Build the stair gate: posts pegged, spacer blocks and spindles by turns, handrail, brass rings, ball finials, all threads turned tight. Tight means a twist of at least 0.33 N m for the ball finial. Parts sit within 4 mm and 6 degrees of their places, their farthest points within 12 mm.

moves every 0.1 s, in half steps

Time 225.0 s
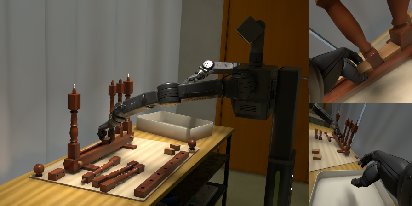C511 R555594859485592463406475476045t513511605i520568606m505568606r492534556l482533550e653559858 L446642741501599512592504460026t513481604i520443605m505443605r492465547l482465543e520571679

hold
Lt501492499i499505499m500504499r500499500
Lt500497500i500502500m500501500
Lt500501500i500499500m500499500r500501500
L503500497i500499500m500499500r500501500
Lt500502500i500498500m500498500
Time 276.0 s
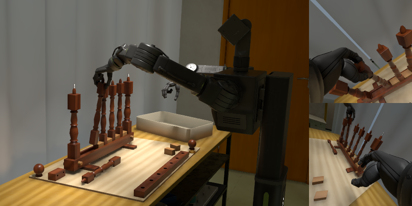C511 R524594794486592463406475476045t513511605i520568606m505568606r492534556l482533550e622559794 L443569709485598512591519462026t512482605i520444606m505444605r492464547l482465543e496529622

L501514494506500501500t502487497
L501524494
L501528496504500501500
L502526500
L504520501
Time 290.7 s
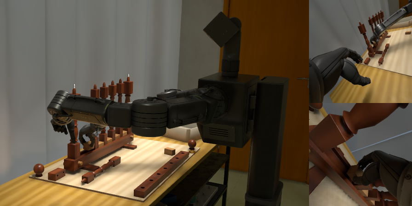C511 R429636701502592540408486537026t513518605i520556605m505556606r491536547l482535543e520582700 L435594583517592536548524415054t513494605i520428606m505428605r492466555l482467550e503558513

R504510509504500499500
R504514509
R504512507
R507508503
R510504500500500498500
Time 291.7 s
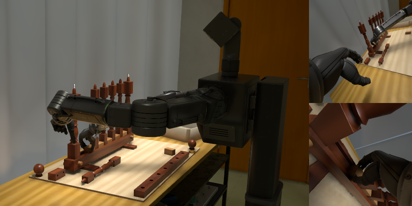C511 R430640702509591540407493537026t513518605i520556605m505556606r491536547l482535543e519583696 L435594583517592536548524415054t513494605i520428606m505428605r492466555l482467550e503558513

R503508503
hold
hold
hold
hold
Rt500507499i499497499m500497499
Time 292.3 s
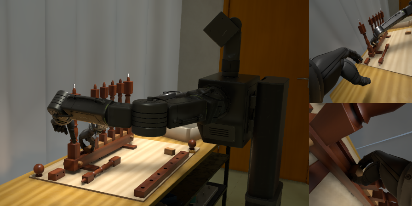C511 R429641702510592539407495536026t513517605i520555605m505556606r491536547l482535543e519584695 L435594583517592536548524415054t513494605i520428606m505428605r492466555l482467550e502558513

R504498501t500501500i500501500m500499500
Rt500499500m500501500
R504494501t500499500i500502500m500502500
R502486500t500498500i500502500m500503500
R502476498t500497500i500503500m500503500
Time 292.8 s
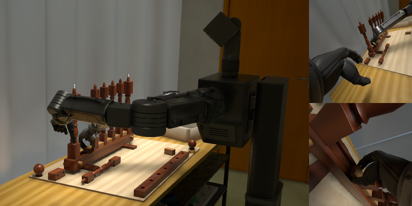C511 R429640702510592539407495537031t513515605i520558605m505558606r491536547l482535543e519583695 L435594583517592536548524415054t513494605i520428606m505428605r492466555l482467550e502558513

R501464494t500493499i500510500m500510499r500499503l500499503
R506458490t500489499i500514500m500514499
R530460479t500492500r500499506l501498505e508482537
R562468464t500496500r500499504l500499503e522486563
R591472449m500502500r500500503l500500502e527476576
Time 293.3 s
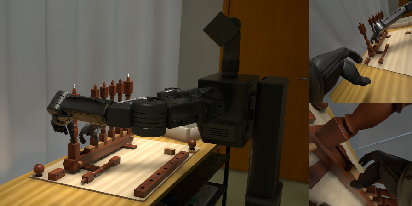C511 R434634698510592539407494536055t512505604i520572605m505573605r491534553l482533548e520580701 L435594583517592536548524415054t513494605i520428606m505428605r492466555l482467550e503559513

R605476438498500500500t500501500r500500502l500500501e524452571
R591486419490500500500l501500501e504434536
R562496400482500502500e490434502
R526506386474500502500r500500501l500500501e471444461
R498512378468500505500l500500501e467466442
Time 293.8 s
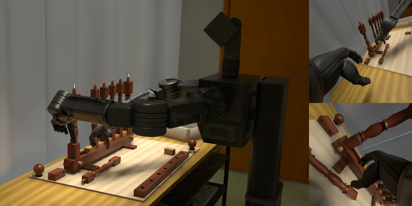C511 R446632680507595530407496536054t512506604i520572605m505573605r491534555l482533549e521570708 L435594583517592536548524415054t513494605i520428606m505428605r492466555l482467550e503559513

R481516375466500505500e469490431
R473516375465500508500r500499501e474514430
R471518375465498508500e481538431
R472524379465498510500e489566433
R476542401471498508500e499584437
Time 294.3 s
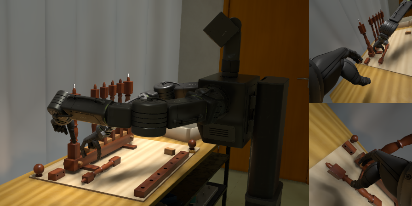C511 R440636654502600508407500536054t512506604i520572605m505573605r492534556l482533550e516573694 L435594583517592536548524415054t513494605i520428606m505428605r492466555l482467550e502559513

R485560430479500507500e506584445
R493566460e509570457
R499562484e512556469
R501542496
hold
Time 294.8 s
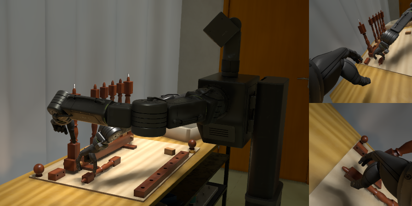C511 R438647647501600501407500536054t512506604i520572605m505573605r492533556l482533550e517586686 L435594583517592536548524415054t513494605i520428606m505428605r492466555l482467550e502559513

hold
hold
R504500501498500500500
hold
hold
R502498502
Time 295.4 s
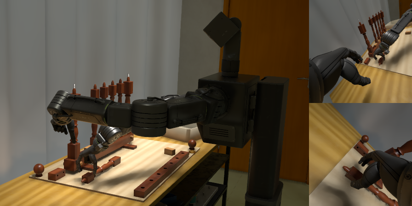C511 R438648647500600500407500536054t512506604i520572605m505573605r492533556l482533550e518587686 L435594583517592536548524415054t513494605i520428606m505428605r492466555l482467550e502558513

hold
hold
R504504501t500506500i500494500m500495500
R504512501
R504522501500500502500m500495500
R502530502t500504500i500495500m500495500
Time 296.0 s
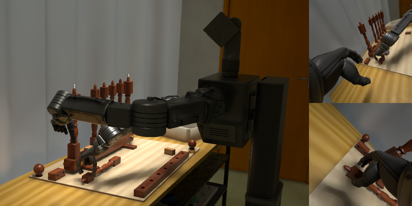C511 R438650647500600500407500536043t512511604i520567605m505568605r492533556l482533550e518588686 L435594583517592536548524415054t513494605i520428606m505428605r492466555l482467550e502558513

R502532502t500504500i500495500m500495500e508528482
R502532502t500504500i500495500m500495500e508530480
R504524501t500504500i500495500m500495500e509526486
Rt500504500i500495500m500495500
Rt500504500i500495500m500495500
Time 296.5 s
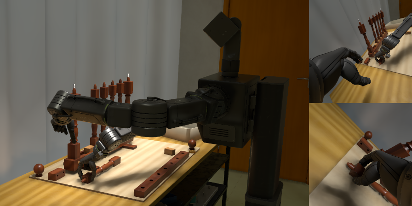C511 R438656647500600500407500536030t513517604i520559605m505560605r492533556l482533550e519592684 L435594583517592536548524415054t513494605i520428606m505428605r492466555l482467550e502558513

Rt500504500i500495500m500495500
Rt500499500i500501500m500495500
Rt500502500i500499500m500499500
Rt501507499i500497499m500499499r500500499
Rt501513498i499494499m500497499r500500497l500500498
R501482496t501513497m500495498l501500498
R497456488t501513497i499493498m500494498
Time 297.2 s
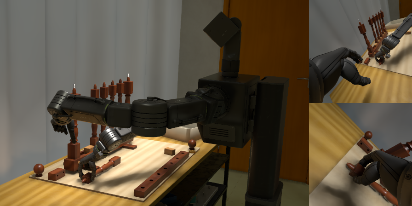C511 R438655647500600500407500536026t513519604i520557605m505558605r492533553l482533548e519592684 L435594583517592536548524415054t513494605i520428606m505428605r492466555l482467550e502558513

R497420488m500493498r500500498l501501498
R502388502r500500498
R511368520r500500498l500500498e484430550
R517360539e486404568
R522360553r500500498l500500498e492380577
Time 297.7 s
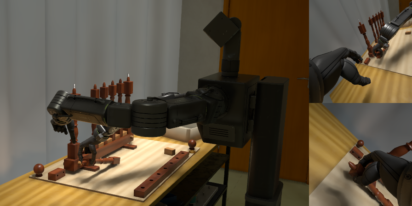C511 R438635648499600500407499536026t513519604i520557605m506557605r492533551l482534546e517582691 L435594583517592536548524415054t513494605i520428606m505428605r492466555l482467550e502558513

R526364564e501366578
R533370575e513358577 Le497500503
R537376586r500501498l500501498e527354576
R541386595e541366575
R543394605e555378576
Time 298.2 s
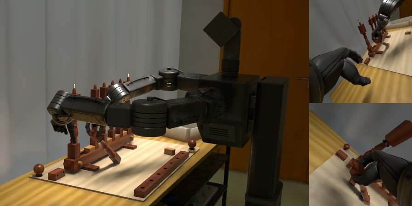C511 R444610662498600500407499536026t513518604i520556605m506557605r492534548l482535543e520555707 L435594583517592536548524415054t513494605i520428606m505428605r492466555l482467550e503558513

R546406615499502496500e564408578
R549416622e573432582
R550430628i500494499r500501499e580456585
R554444634e584474584
R555458638e590488583
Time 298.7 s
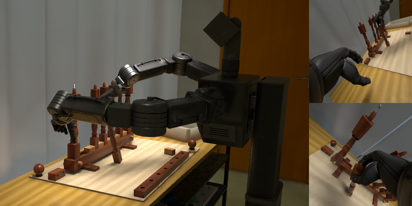C511 R453594685500600500407500537026t513519604i520557605m506557606r492535547l482535543e535541724 L435594583517592536548524415054t513494605i520428606m505428605r492466555l482467550e502558513

R557472639e590498576
R554484636e589506569
R550494624e582512558
R542500608e569516546
R535502586e554512533
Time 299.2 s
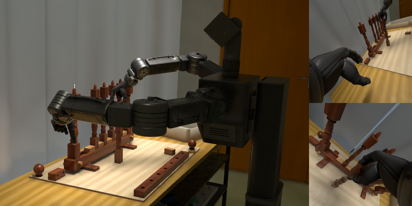C511 R463590711500600500407500537026t513519604i521557605m506557606r492535547l482535543e553542738 L435594583517592536548524415054t513494605i520428606m505428605r492466555l482467550e502559513

R525488560
R515462533
R507430515
R503400505
R502394500
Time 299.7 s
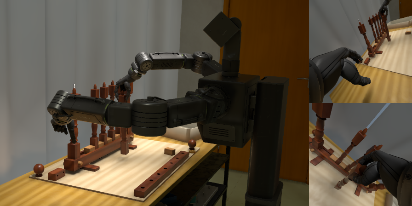C511 R466582718500600500407500537026t513519604i521557605m506557605r492535547l482535543e558540740 L435594583517592536548524415054t513494605i520428606m505428605r492466555l482467550e502559513

R504404499
R504430499e497470488
R504458499
R502480502
R502492502
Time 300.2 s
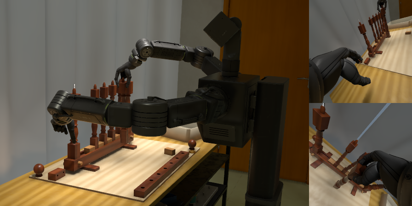C511 R466569718500600500407500537026t513519604i521557605m506557605r492535547l482535543e558535738 L435594583517592536548524415054t513494605i520428606m505428605r492466555l482467550e502558513

hold
hold
R501498494500500502500
R497498484501500504500
R487496468501500506500
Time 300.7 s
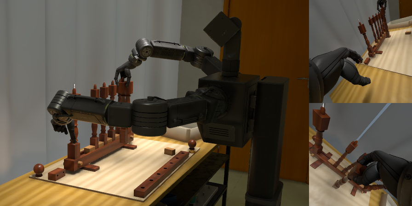C511 R466569717500600500407500537026t513519604i521557605m506557605r492535547l482535543e558535738 L435594583517592536548524415054t513494605i520428606m505428605r492466555l482467550e502558513

R479496449500502508500
R468494427500502510500
R460494410499504515500e449486462
R449494399500502516500e438484452
R442494396500504518500e432484443
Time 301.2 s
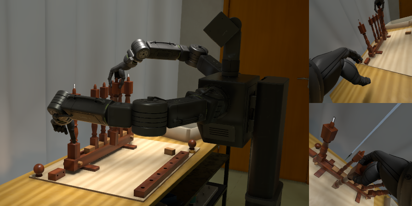C511 R459568706494600500408494538026t513519604i521557605m506557605r492535547l482535543e550532732 L435594583517592536548524415054t513494605i520428606m505428605r492466555l482467550e502559513

R436494405500502516500e430490440
R430498423499502515500e431498439
R427500448499502513500
R428504471
R437504491499502506500
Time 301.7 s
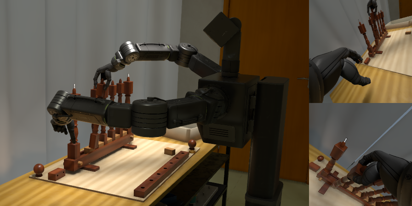C511 R443568689484599500410485540026t513519604i521557605m506557606r492535547l482535543e537532721 L435594583517592536548524415054t513494605i520428606m505428605r492466555l482467550e502559513

R446504506
R462502512t502513498m499493497r499501500
R476502511
R490500508
hold
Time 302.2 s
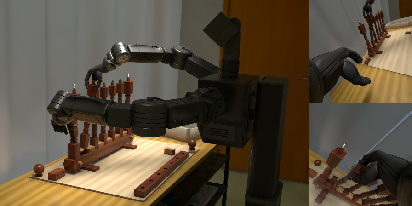C511 R435569690483598500410484541026t514518605i521557605m505556605r491536547l482535543e532534716 L435594583517592536548524415054t513494605i520428606m505428605r492466555l482467550e503559513

R501498504500500502500
R502498502
Rt500513497
hold
hold
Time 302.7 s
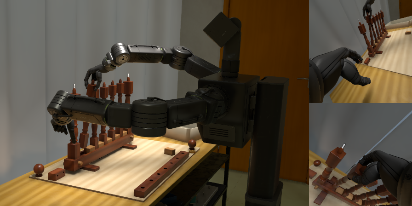C511 R435569690482598500410483540026t514518605i521557605m505556605r491536547l482535543e532534716 L435594583517592536548524415054t513494605i520428606m505428605r492466555l482467550e503559513

R505506503498494500500
R505516503498490500500
R505528505498490498500
R505532505
R506526507
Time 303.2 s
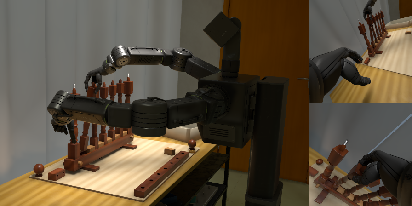C511 R435573691483598499408484536026t514518605i521557605m505556605r491536547l482535543e532537718 L435594583517592536548524415054t513494605i520428606m505428605r492466555l482467550e503559513

R508518507
R511510504
R515504501e508498507
R518500500t499513497m500494498e508494507
R515500501e505494503
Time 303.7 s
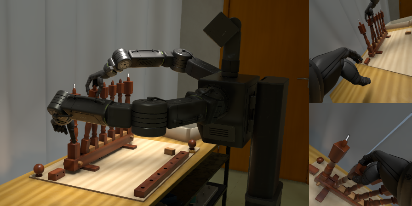C511 R436575691483598499408484536026t513518605i521557605m505557605r491536547l482535543e533537720 L435594583517592536548524415054t513494605i520428606m505428605r492466555l482467550e503559513

R492502512496500493500
R466504522493500485500
R449506530489500480500
R447508528491500479500
R460512521492500483500
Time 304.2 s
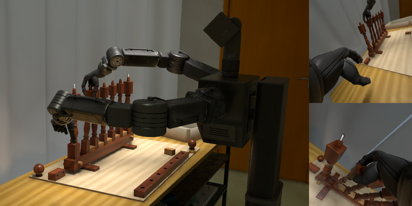C511 R431576695492600494407495537026t513518605i521557605m506557605r491536547l482535543e528540714 L435594583517592536548524415054t513494605i520428606m505428605r492466555l482467550e502559513

R474512514
R489508506497500495500
hold
hold
hold
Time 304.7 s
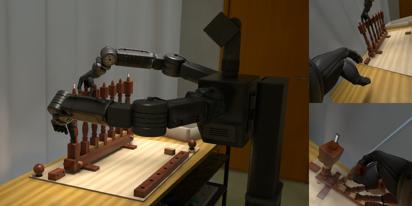C511 R427578696497600492407501537026t513519605i521557605m506557605r491536547l482535543e524542709 L435593583517592536548524415054t513494605i520428606m505428605r492466555l482467550e503559513

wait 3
Rt500507499i499497500m500497499
R502498502t500500501i500499500m500499500
Rt500499500i500501500m500501500
R502492502500500502500t500499500i500502500m500502500
R506474501504500507500t500499499i500503500m500503500
